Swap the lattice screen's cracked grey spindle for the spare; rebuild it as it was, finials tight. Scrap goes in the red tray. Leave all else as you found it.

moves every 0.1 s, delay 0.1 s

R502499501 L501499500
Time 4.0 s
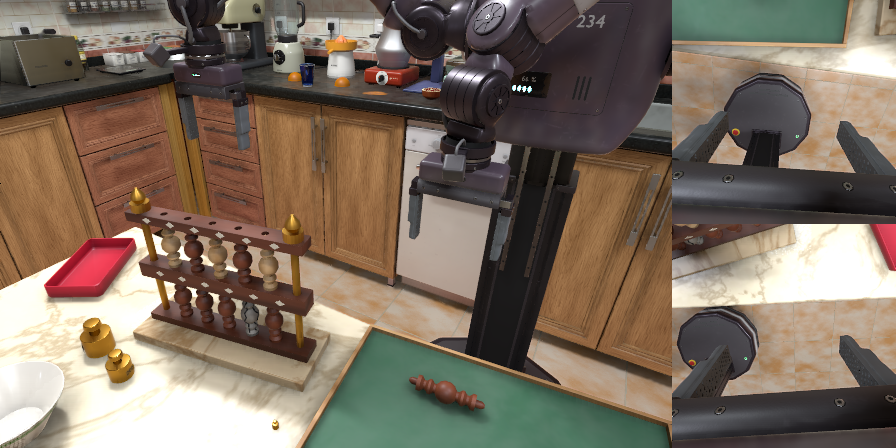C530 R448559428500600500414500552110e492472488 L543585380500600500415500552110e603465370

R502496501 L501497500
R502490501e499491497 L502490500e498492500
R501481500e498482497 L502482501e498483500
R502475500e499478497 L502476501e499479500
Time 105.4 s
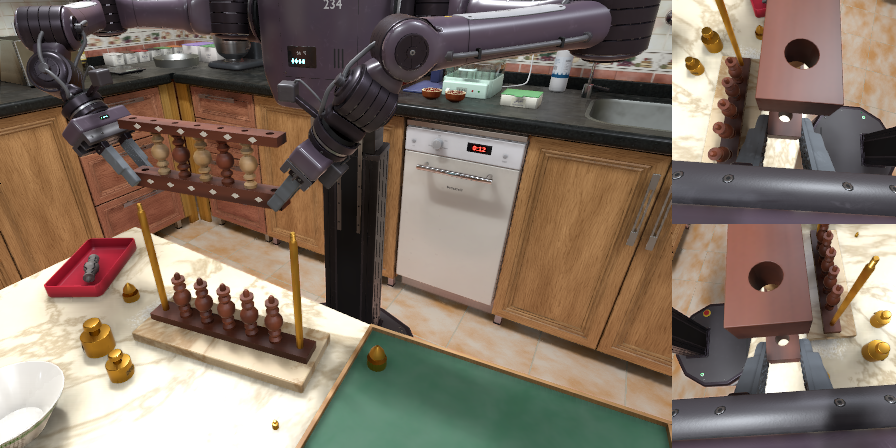C530 R415572423559577477464500407029e372510515 L477572398441577523537500593030e591510400

R508473478 L508473478
R511482472 L510483472e499490499
R512490466 L512491466e497493498
R513495463 L513496463e494494497
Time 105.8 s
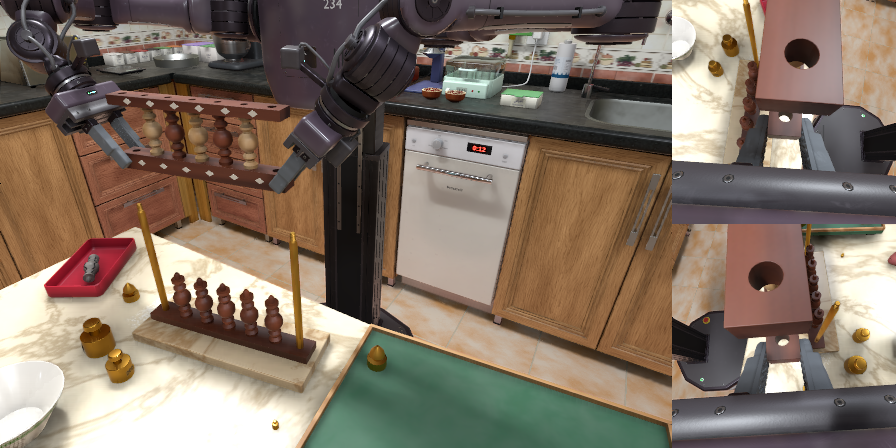C530 R419561411559578477463501407029e372507505 L480562387441577524537500593030e592505401

R514498462e506494460 L513499462
R513501465e507495463 L512501466
R510505473e507499470 L510505473
R507508484e507502479 L506508484
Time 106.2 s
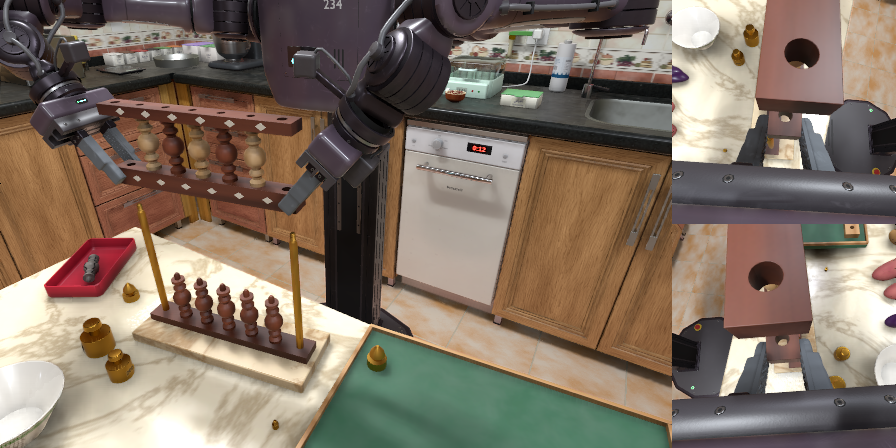C530 R424562395559577478464501407029e374505488 L485562370441577524537499593030e589503399

R503509494e503503489 L503509494
R501506500e502503494 L501507500
R501502502e500501497 L500503502
hold
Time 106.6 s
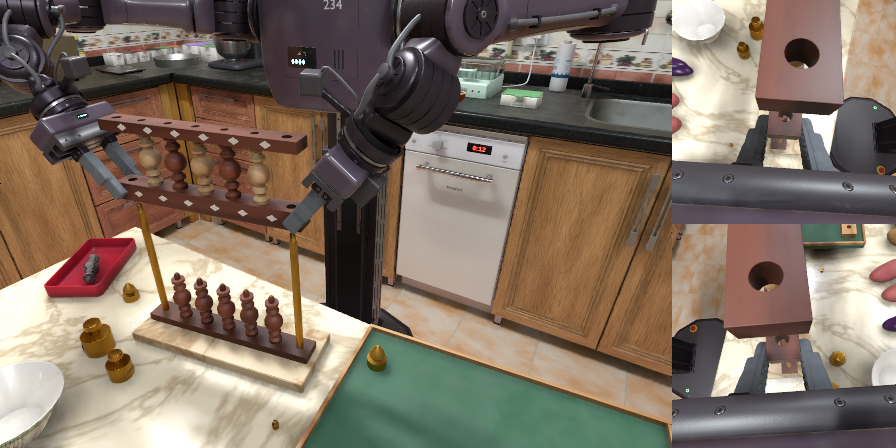C530 R425565391559578477464500407029e375506484 L486566367441577524537500593030e588504399

R501499501
hold
hold
R501501501499500499500 L500501501
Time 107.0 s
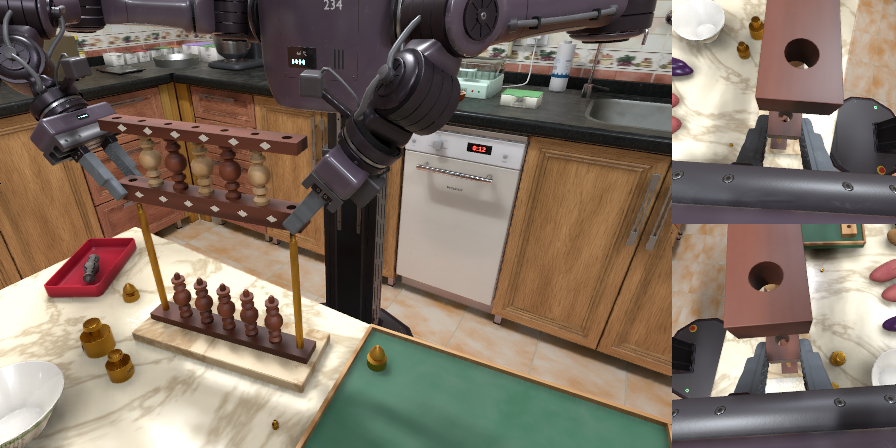C530 R425566391559577477464500407029e375506484 L486566367441577524537500593030e588504399

R500503502 L500503502
R500505502 L499505502
R500507501 L500507502
R501509501 L500509501
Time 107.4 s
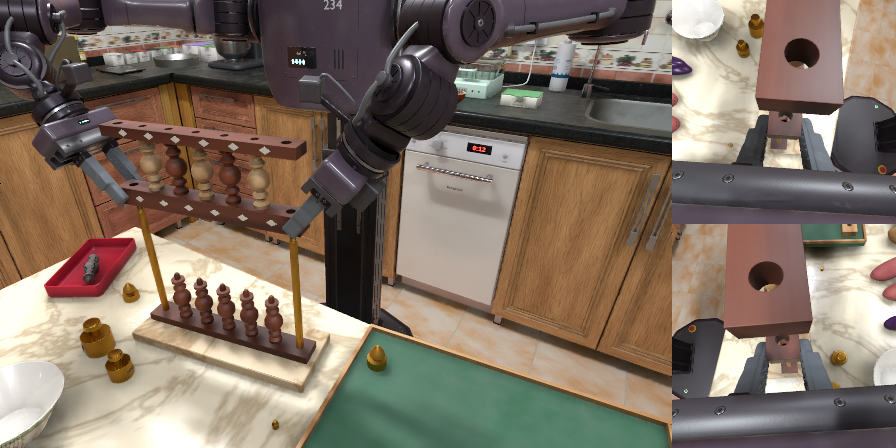C530 R424568392559577477463500407029e375507484 L486568367441577523537500593030e588504398

R501510501 L500511501
R501513501 L500513501
R501516501 L500517502
R501522501 L500523502
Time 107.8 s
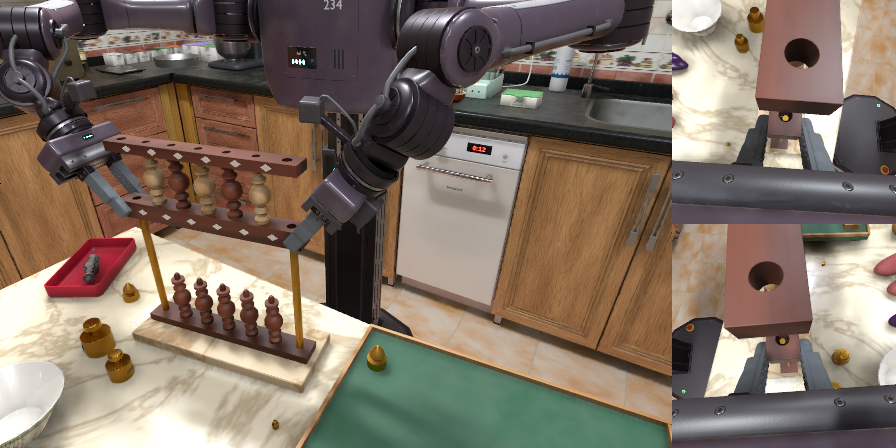C530 R424574391559577477464500407029e375509483 L486574367441577523537500593030e587506398

R501527501 L500527501
R501529501 L500529501
R501529501 L500529502
R501525501 L501525502
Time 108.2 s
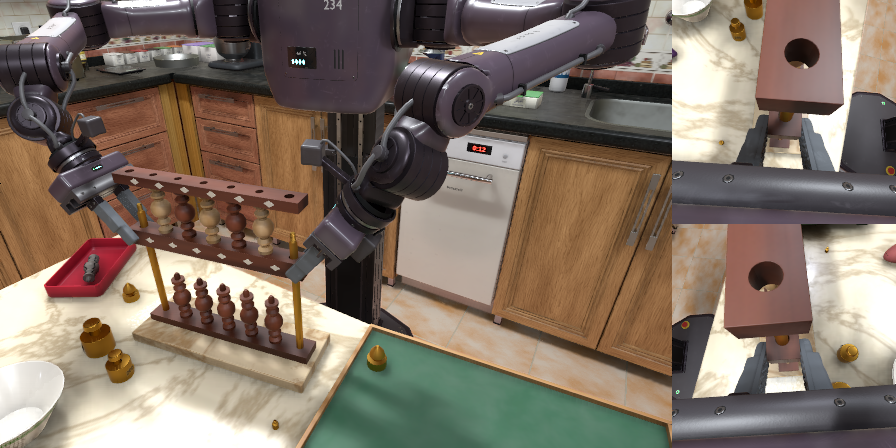C530 R424586391559577477464500407029e375513482 L486586367441577524537500593030e586511397

R501520501 L501520501
R501514501 L500515501
R501511501e503502496 L500512502
R501509501 L500510502
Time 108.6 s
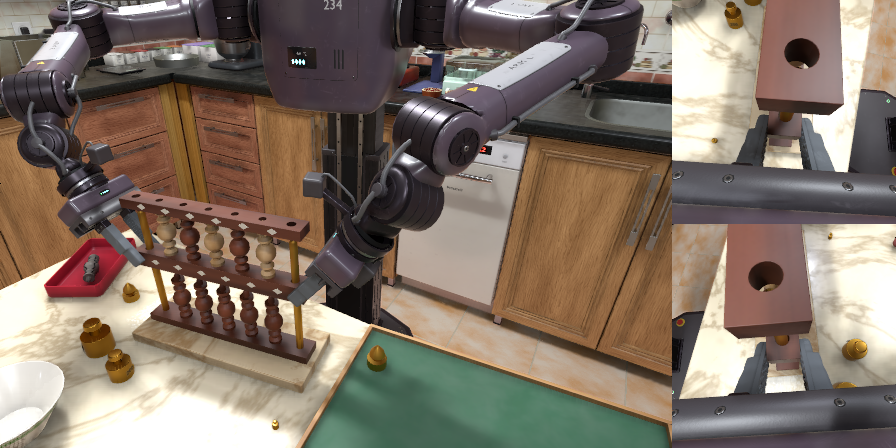C530 R424595391559577477464500407029e376517481 L486595367441577523537500593030e584515396

R501508501 L500509501
R502508501 L501509501
R501508501 L500508501
R501505501 L500506502
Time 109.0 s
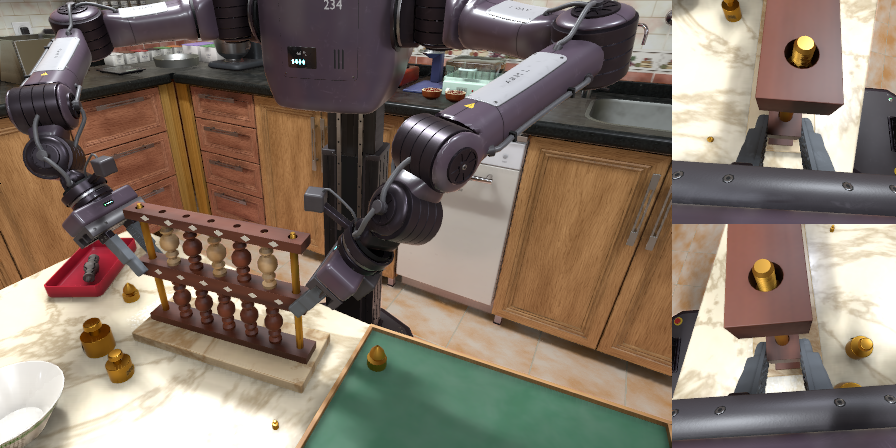C530 R424600391559577477464500407029e376518480 L486600367441577524537500593030e583517396

R501503501 L500503502
R501502501 L500502501
hold
L500502501
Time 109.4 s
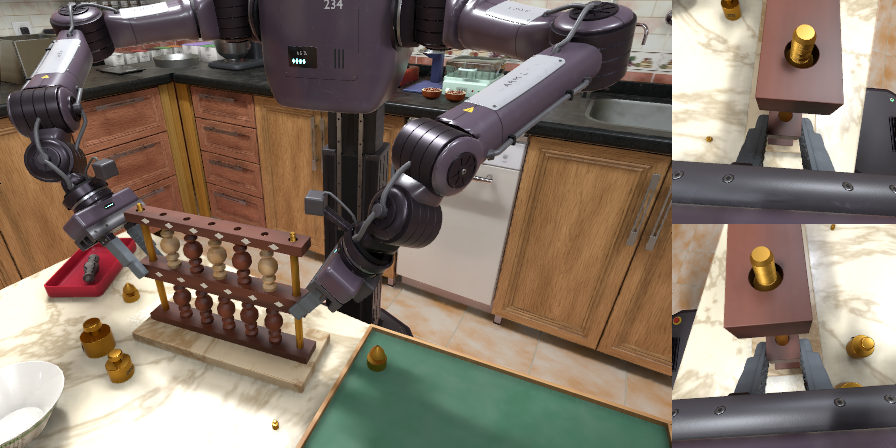C530 R424601392559577477464500407029e377519479 L486600367441577523537500593030e583518396

hold
hold
R501501501 L501501501
R501500501499500499526 L501500501500500500526
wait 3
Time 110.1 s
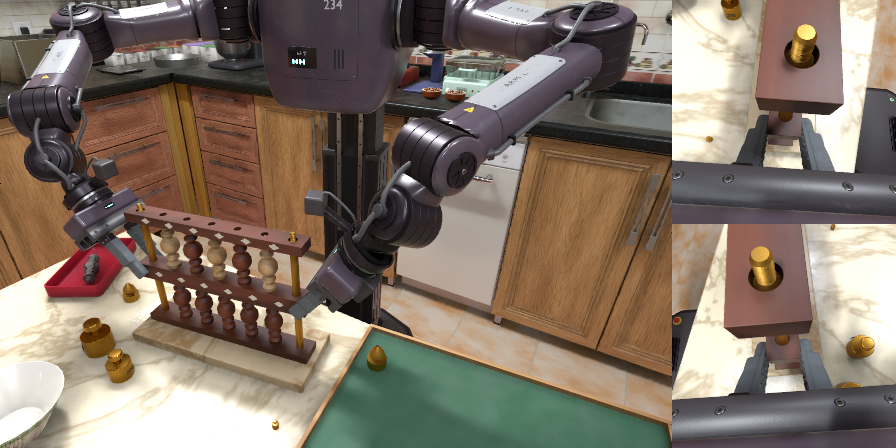C530 R424601391559577477464500407029e377519479 L486600367441577523537500593030e583518396

hold
hold
R500498501500500500500
hold
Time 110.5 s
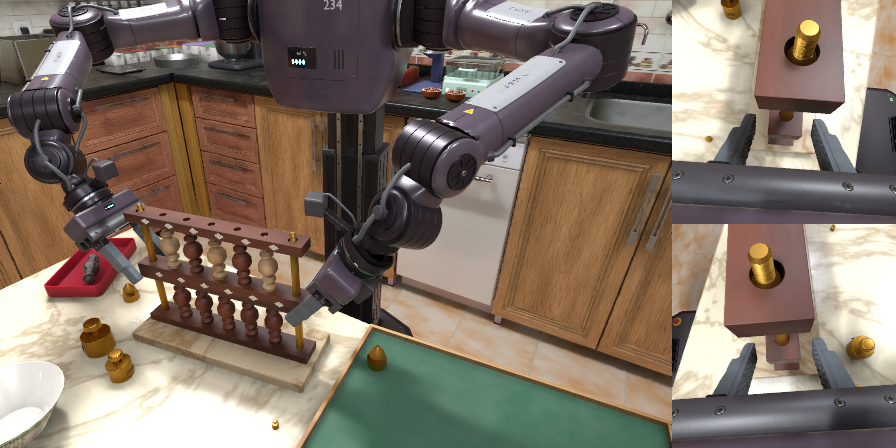C530 R425601391560577477464500407055e377519480 L486601367441577523537500593056e583518396

R500498502 L501498500
R495492504 L506493499e500494499
R488484505 L511486497
R482480509500499503500 L518481495499500498500
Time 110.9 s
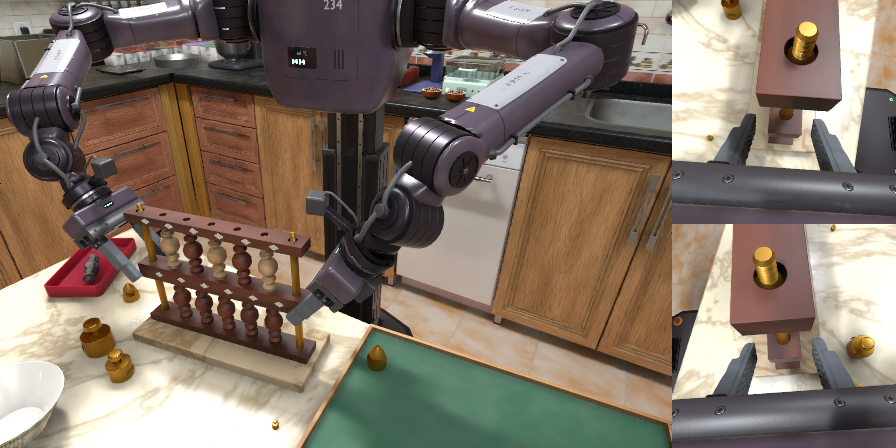C530 R424599392560577477464500407055e376518480 L487599367441577524537500593056e584517396

R479483512501496506492 L523480494499500496491
R481496512502494510500 L523489493497500492500
R486510512502492513500 L520501494496500488500
R488518512502491515500 L517509494495500486500
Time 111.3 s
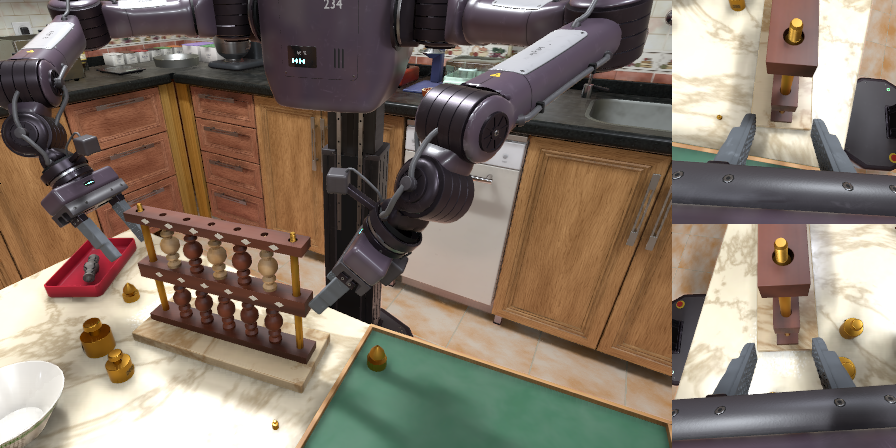C530 R415593396554582481469498405055e375513483 L496593363446582521537500593056e588512398

R488520512502490516500 L516512495494500484500
R488520513502490517500 L517513496494500484500
R489518512502490517500 L517512496494500484500
R489518513502490516500 L517512495494500484500e481491491
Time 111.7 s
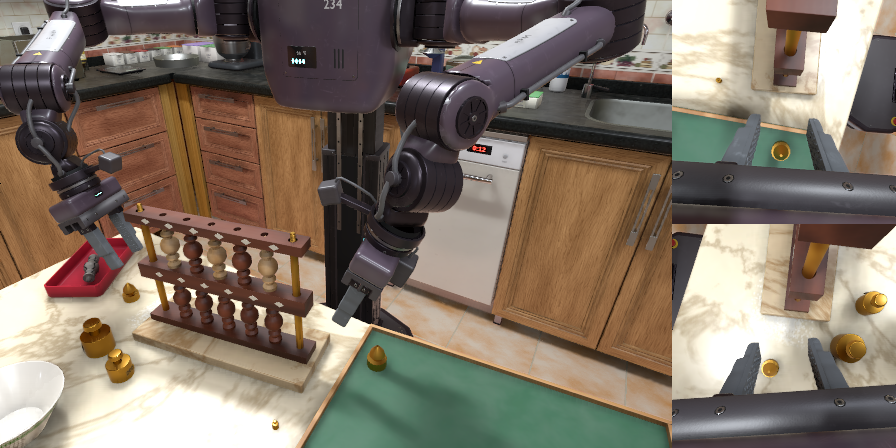C530 R410602401535593491484496401047e377511478 L503598360466593513537500593047e583509396

R488519512502491516500 L517512495494500484500
R488518511502491516500 L516511495494500485500
R490516510502491515500e508497484 L515509496495500486500
R493511508501494511500 L511506498496500490500
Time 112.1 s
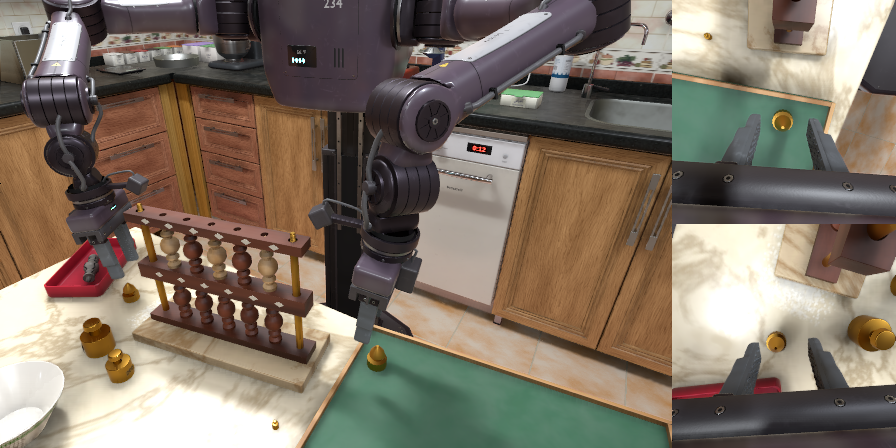C530 R404611406512599498500498400047e379510473 L511603358489599504537500593047e576506393

R495507505501497507500 L507504499498500494500
R498503504501498503500 L504501501499500497500
hold
hold
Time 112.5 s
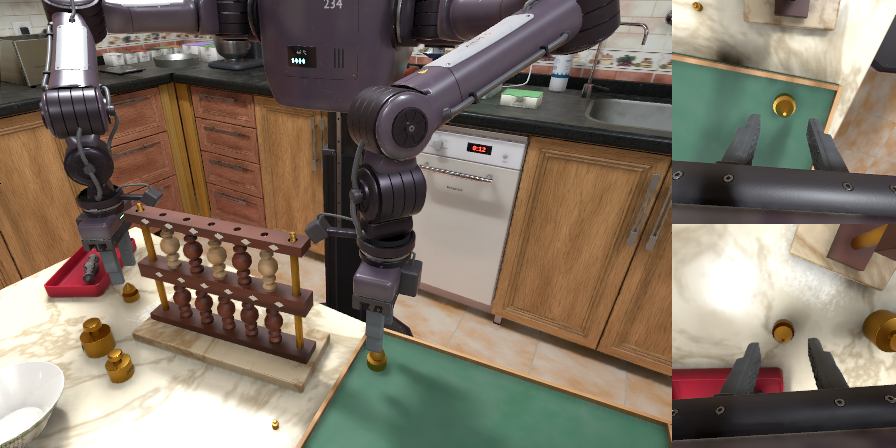C530 R402615409500600500507500400047e380509470 L514605356500600500537500593047e572505392

hold
R500508501 L499507501
R500516501 L498516501
R500519501 L498520501
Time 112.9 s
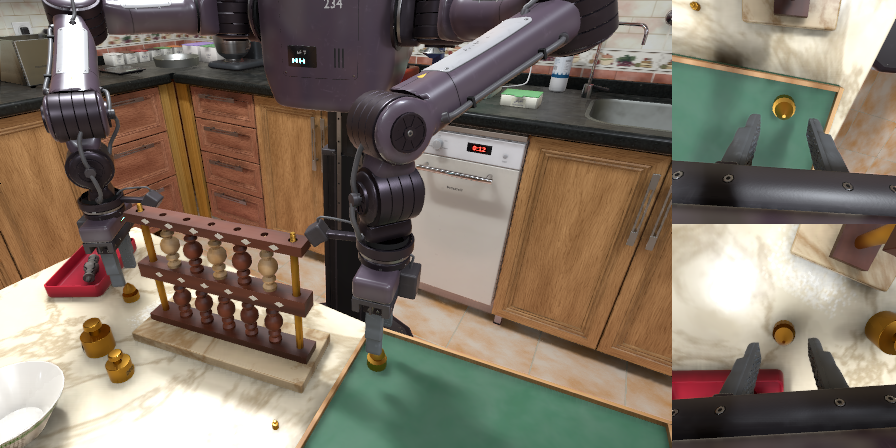C530 R402617409500600500507500400047e380510470 L514608357500600500537500593047e572506392

R501519500 L499519502
R500518501 L500517502
R501516501 L501516502
R500511501 L500511501
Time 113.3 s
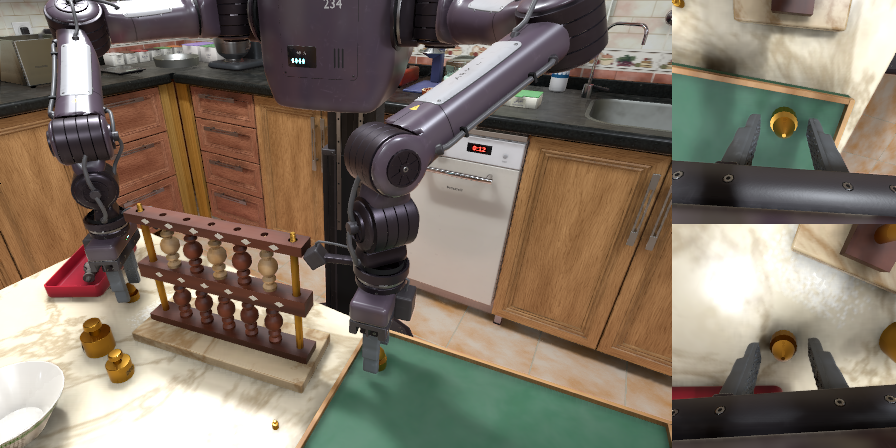C530 R402626409500600501507500400047e382515468 L513616357500600500537500593047e570511391

R500506501 L501506501
R500502501 L500502500
hold
hold
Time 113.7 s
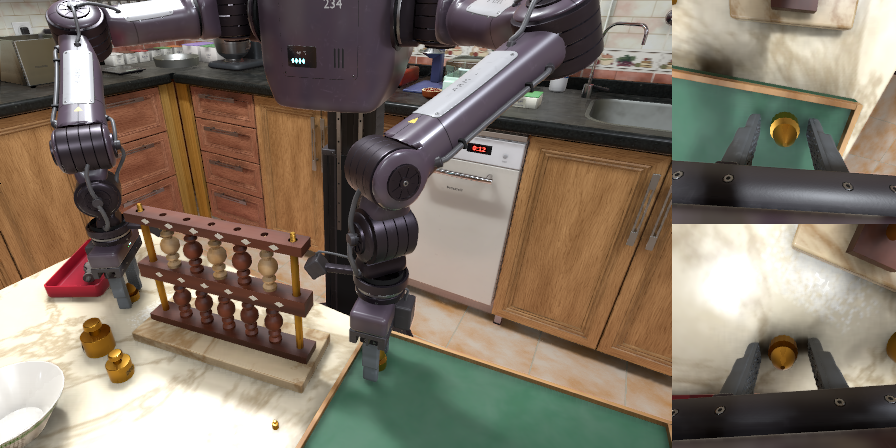C530 R402628409500600500507500400047e382517467 L513619357500600500537500593047e569513391

R500499501499500500460 L501499502500500500460
R500499501499500500460 L501499501500500500460
R501499501500500500460 L500499501500500500460
L500499501
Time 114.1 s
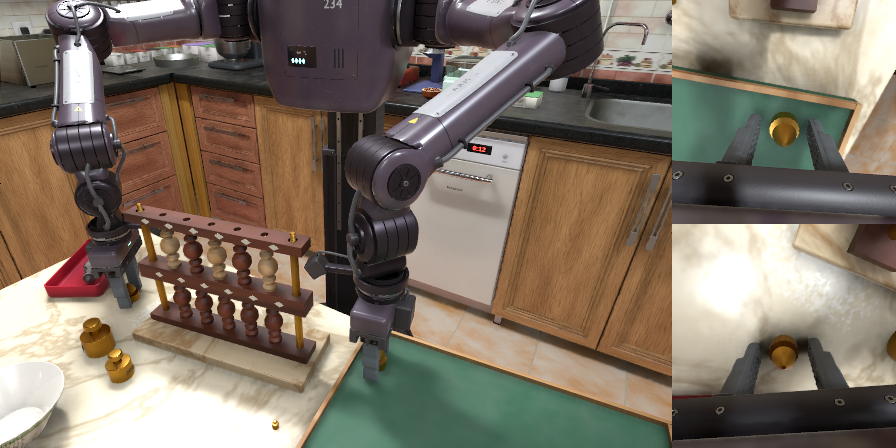C530 R402628409500600500507500400043e382517468 L513619357500600500537500593041e569513391

R500499500500500500464 L501499501500500500466
R500499501
R500498501
R500493501 L500493501
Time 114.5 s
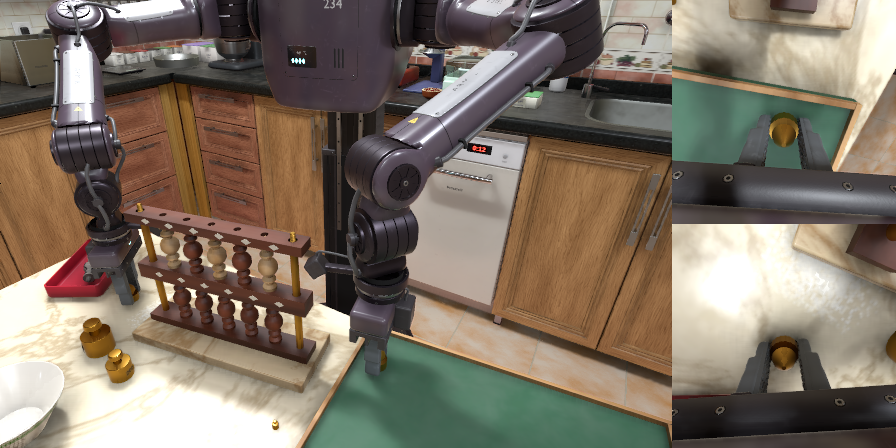C530 R402628409500600500507500400027e382517467 L513619357500600500537500593027e569513391

R501485501500499500500 L500485501500498500500
R501472501500495500500 L500474501500494500500
R501460501500490500500e498477503 L501465502500490500500e505484502
R500452502500486500500 L501459502500486500500e504482502
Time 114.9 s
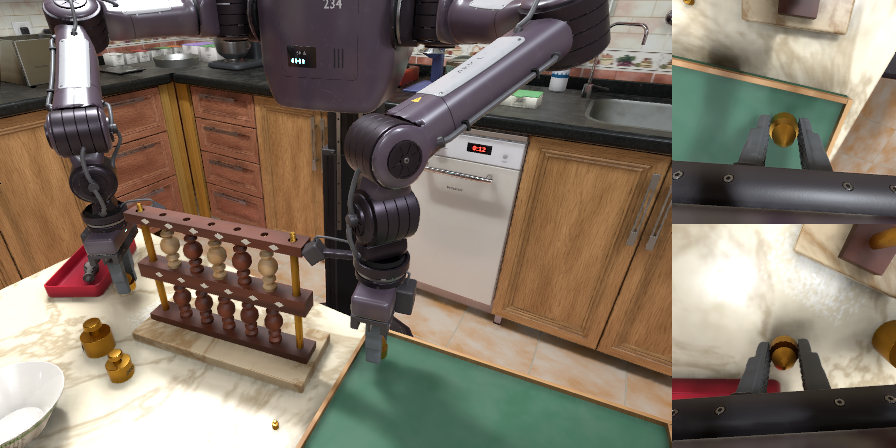C530 R402619408500600500512500401027e381513469 L513611357500600500531500595027e570510391

R500450502500483500500 L501457501500483500500e504481503
R501449501500482500500 L500457501500482500500e500477503
R500449501501482501500 L501457501500482499500e498472504
R500449500500482501500 L501457501500482500500e498472505
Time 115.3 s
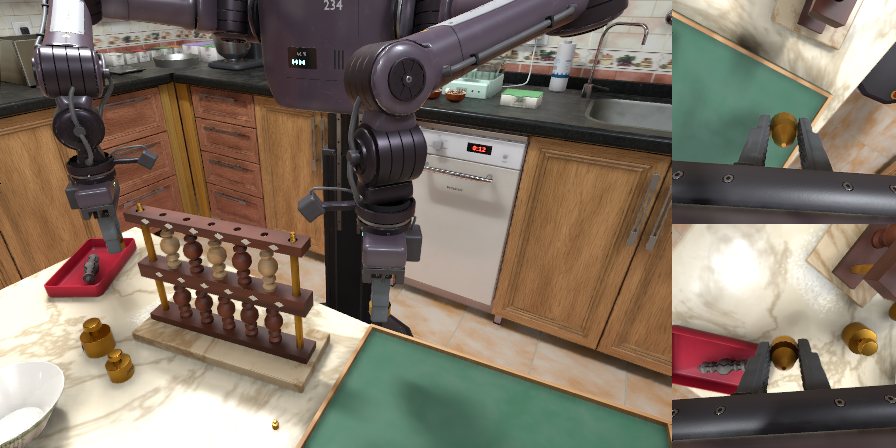C530 R402597409500600499537499407027e379501474 L513592357500600500505500600027e574501393

R501450501500481500500e504473505 L500457501500482500500e496471506
R502451501500482500500e508468503 L499458502501482500500e493469507
R503453499500482500500e512464501 L497460502500482500500e490470508
R507460496501482500500e514471496 L492466504500482500500e488476506
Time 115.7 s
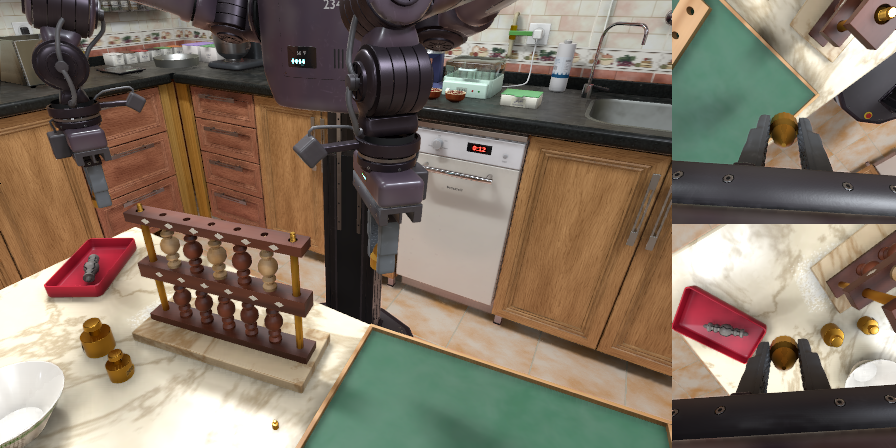C530 R402575408500600499562499422027e381489477 L513573357500600500477500597027e574487396

R513467492501482500500e515479490 L486472506500482500500e484480504
R519477487500482500500e519479485 L479481508500482500500e479484502
R524485484500482500500e522481481 L473487510500482500500e476490499
R528490482500482500500e522488477 L468491512500482500500e473491498
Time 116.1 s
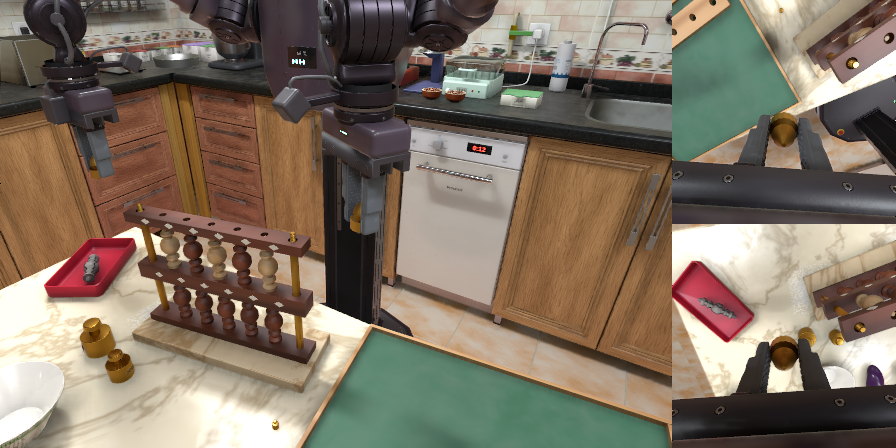C530 R409563404500600500582500442027e387477475 L505563360500600500451500587027e568477399

R530493480499482500500e522493475 L466493514500482500500e471492498
R530495481499483500500 L467494514500483500500e472497497
R527495483500485500500 L469495513500484501500e474498498
R520496488500489500500 L478497510500488501500e479496501
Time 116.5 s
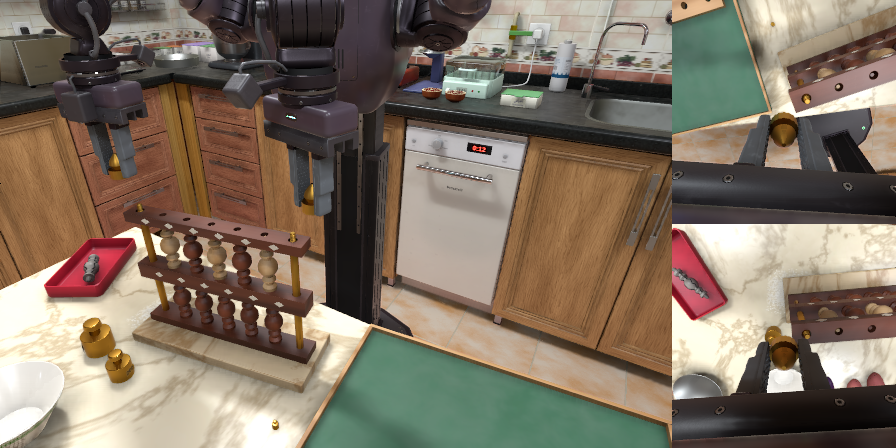C530 R421560394500600500594500466027e397472465 L490560365500600500430500571027e557474399

R513497493499490500500 L487498506500491500500e485497501
R507498497500482499500 L494498503500486500500e491501499
R502499500500471500500 L498498502500478500500e497505497
R500499501499459500500e504498499 L501499501500475500500
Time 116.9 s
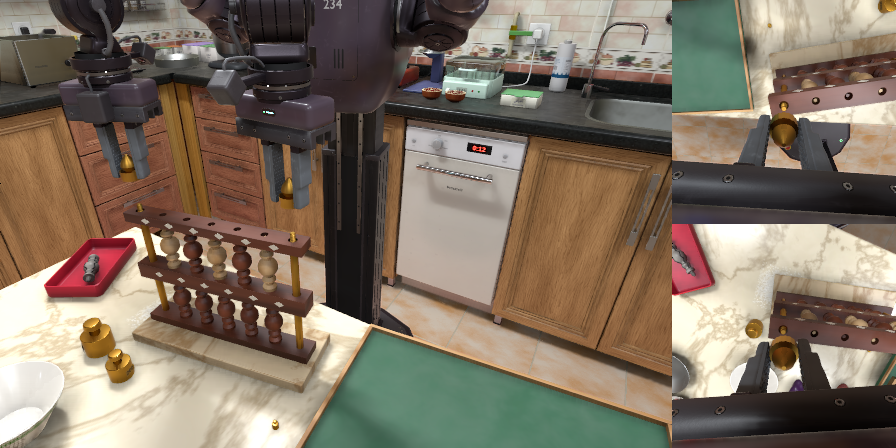C530 R426559391500600500600500491027e402471461 L485559367500600500416500554027e551472399

R500499501500451500500 L501499501500477501500
R500499502500449500500 L501499501500486500500
R501499501500448500500e505496498 L501499501500495500500
R500499502500448500500e503500497
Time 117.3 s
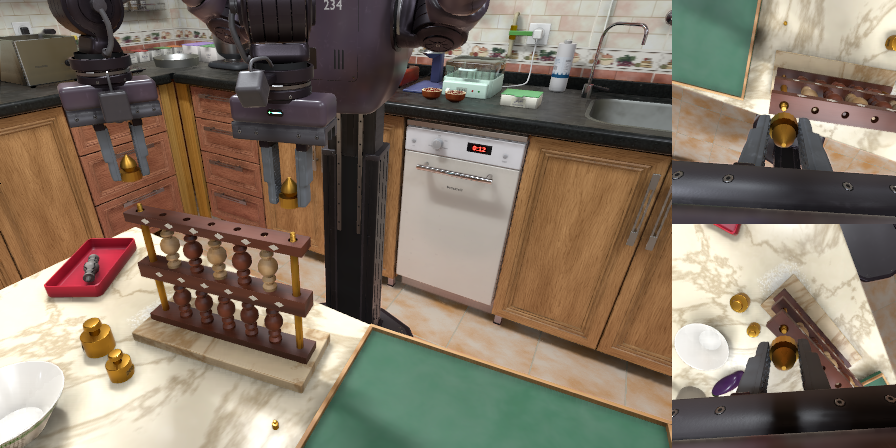C530 R426559391500600500580500561027e404468462 L485559367500600500404500529027e552475398

R500499502500448500500e501502497
R500499502500447500500
R501500501500449500500e505497498
R501499501499456500500
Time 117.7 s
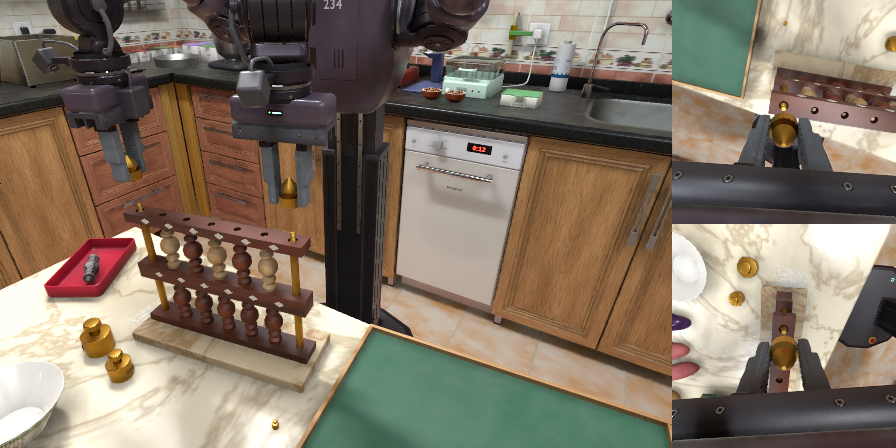C530 R426559391500600500511500599027e405467462 L485559367500600500404500529027e552475398

R500499501500465500500
R500499501500480500500
R501499501500493500500
hold
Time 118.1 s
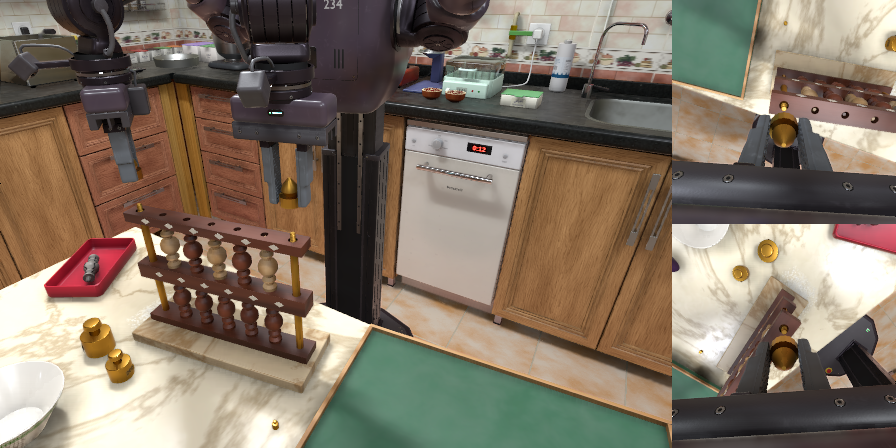C530 R426559391500600500469500595027e406465462 L485559367500600500404500529027e552475398

hold
R500501502499498500500 L500502502500499500500
R500505502499495500500 L500506502500497500500
R500510501500490501500 L501512502500495500500
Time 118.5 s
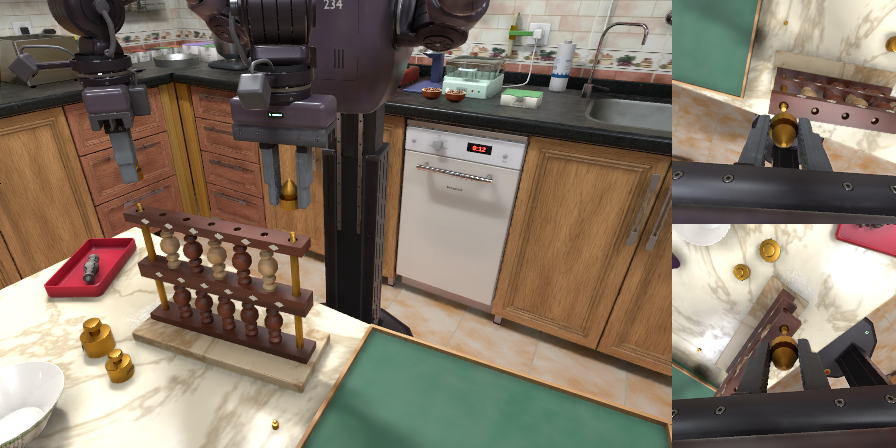C530 R426560391500600499466501594027e406465462 L485560367500600500404500528027e552475398

R500515501500486501500 L501517501500494500500
R500517501500485500500 L501518500500494500500
R500516501500486500500 L500515501499495500500e496507497
R500512501500491500500 L500511502499497500500e496504498
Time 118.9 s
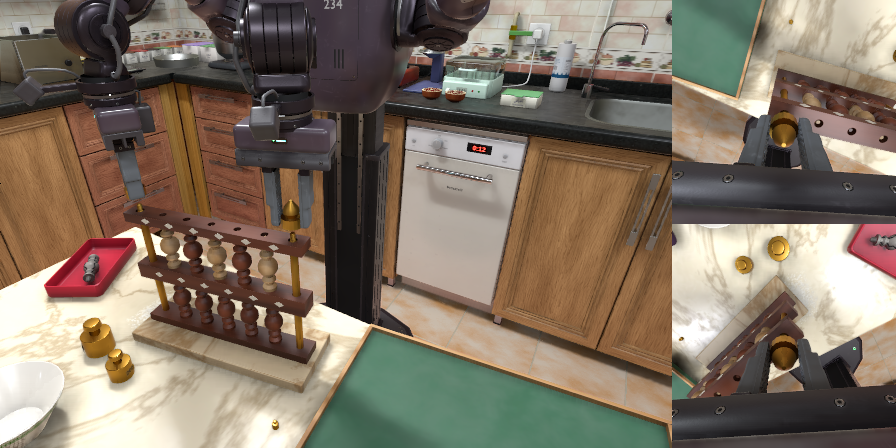C530 R425567391500600500447500585027e406467460 L485568367500600500402500519027e552479396

R500507502500496500500 L501507502
R500505502500498500500 L501505502
R501505502 L500504501
R500504501 L500503501
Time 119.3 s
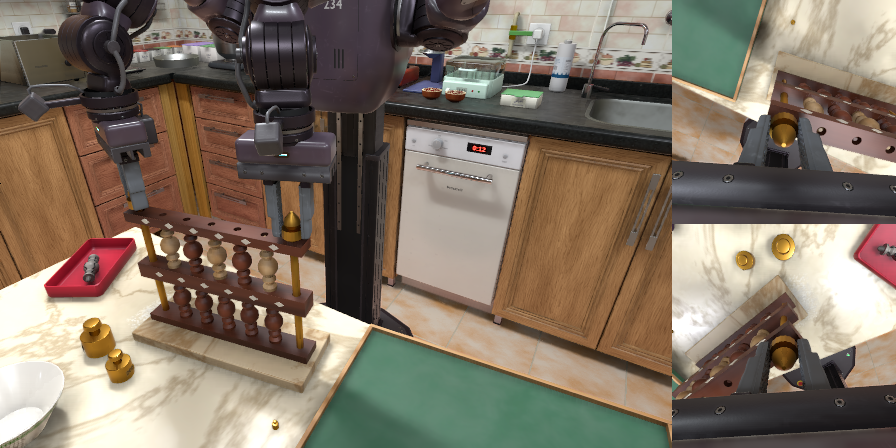C530 R425571391500600500442500581027e406468459 L485571367500600500402500517027e552480395

R500502501
L500502501
hold
hold
R500501501500515500500 L500502501500515500500
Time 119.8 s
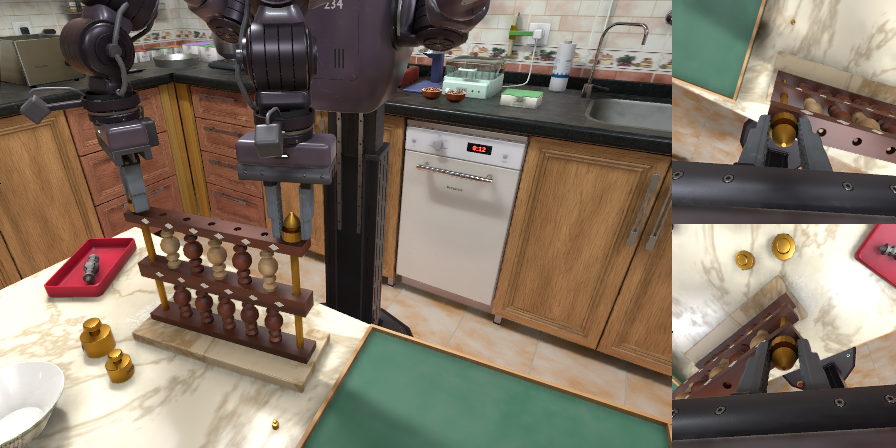C530 R426571391500600500442500581027e406469458 L485571367500600500402500517027e551481395

R500501501500531500500 L500502501500531500500
R500502501500543500500e489517496 L499502502500543500500e493492504
R500502501500551500500 L499502502500550500500
R500502501500554500500 L499502502500554500500
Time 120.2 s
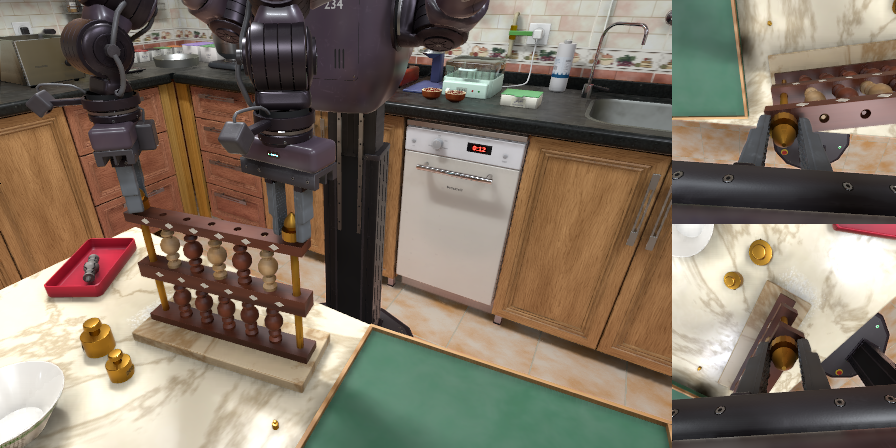C530 R425571391500600500488500599027e403472458 L485571367500600500422500563027e551478396

R501502501499554500500 L499502502500555500500
R501502501499554500500 L499502502500554500500e495499501
R501502501499554500500 L499502502500554500500e497503498
R501502501499554500500 L499502502500554500500e497504497
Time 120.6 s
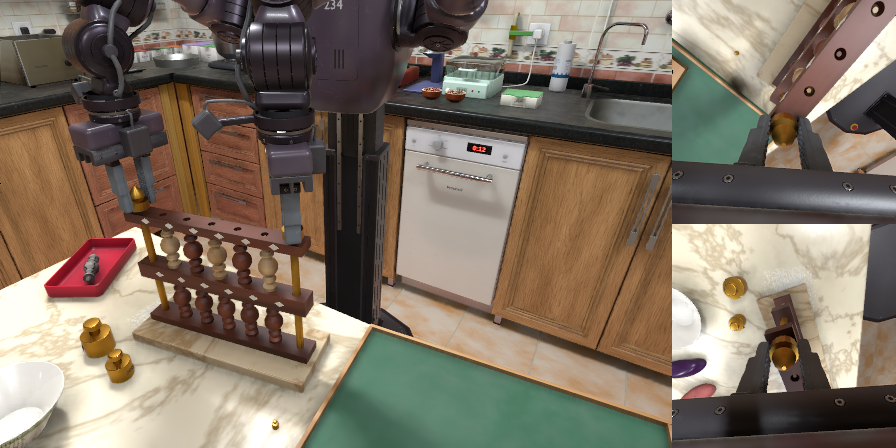C530 R426571391500600500565500576027e399478458 L485571368500600500492500600027e549475398

R501502501499555500500 L500502502500555500500
R501502501499555500500e498508498 L500502502500555500500e496502500
R501502501499554500500e502501498 L500502502500554500500
R501502500499554500500e502500498 L500502502500554500500e497504498
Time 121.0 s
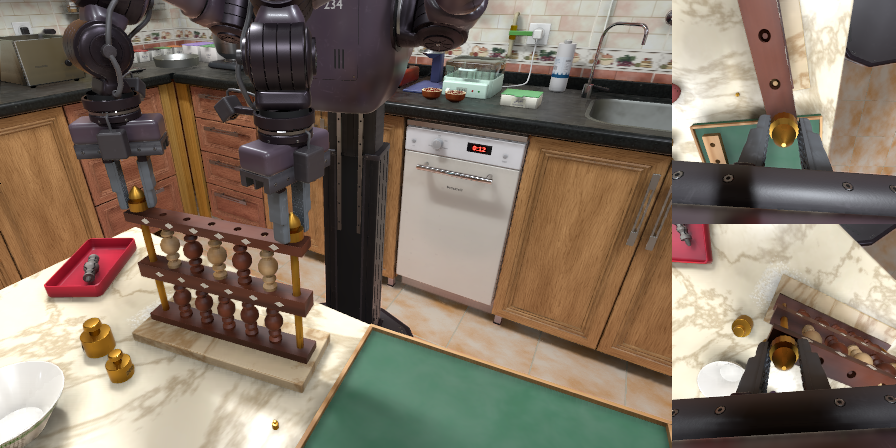C530 R426571391500600500600500504027e397482457 L485571368500600500568500573027e550475398

R501502500499554500500e502500498 L500502502500555500500
R501502500499555500500e501502497 L500502502500555500500e498503498
R501502500499554500500e502502497 L500502502500554500500
R501502500500554500500e502502497 L500502502500554500500e498504498
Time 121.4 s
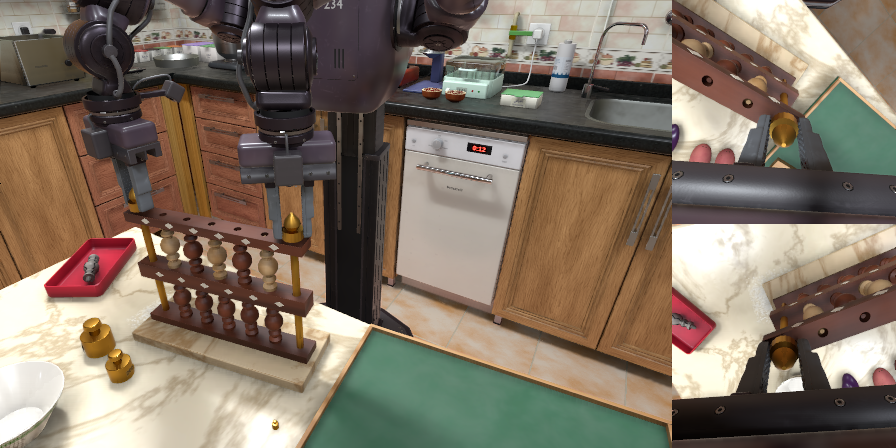C530 R426571391500600500571500430027e397482457 L485571368500600500600500500027e550475398

R501502500499554500500e502501497 L500502502500555500500e499506497
R500502500499554500500e501502498 L500502502500555500500e498503498
R500502500500555500500e501505497 L500502502500555500500e498504498
R500502500499555500500e501503497 L500502502500555500500
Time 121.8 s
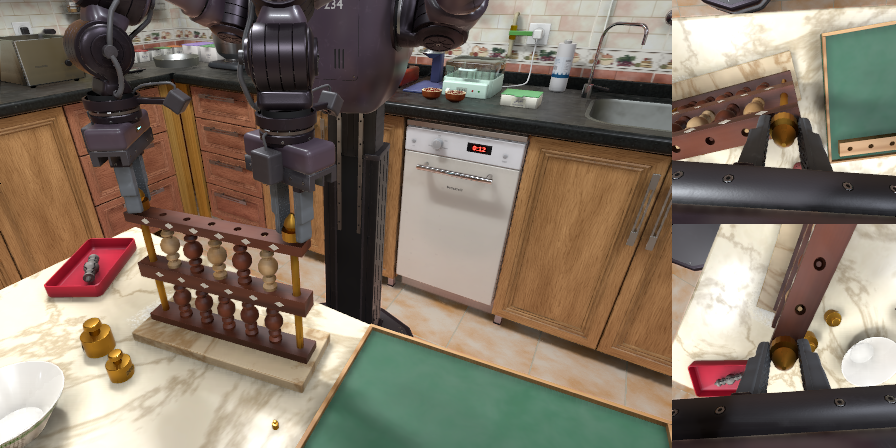C530 R426571391500600500497500400027e398482457 L485571368500600500568500426027e550475398

R500502500499554500500e501502498 L500502502500554500500e497501499
R500502500499554500500e502501497 L500502501500555500500e497504498
R500502500499554500500e501503498 L500502501500555500500e497504498
R499502500499554500500e501501498 L500502501500554500500e498504498
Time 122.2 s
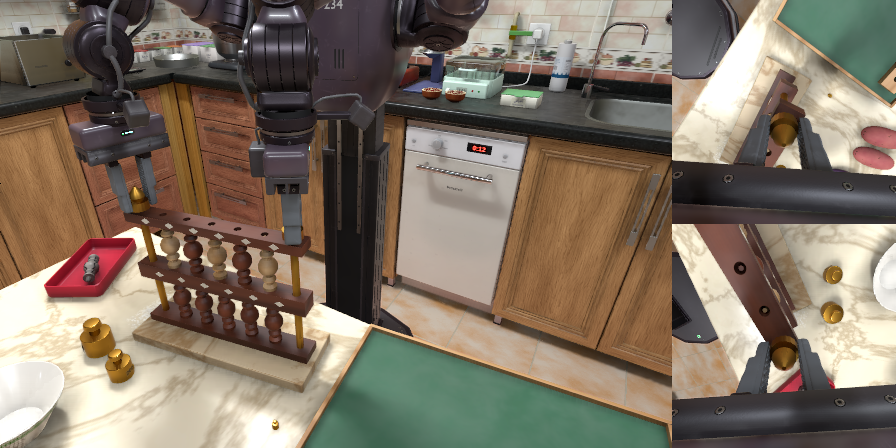C530 R426572391500600500425500434027e398482457 L485571368500600500492500400027e550475398

R499502500499555500500e501502498 L500502501500554500500
R499502500499555500500e501501498 L500502501500554500500e494496502
R499502501499553500500 L500502501500554500500
R499502501500546500500 L500503501500547500500
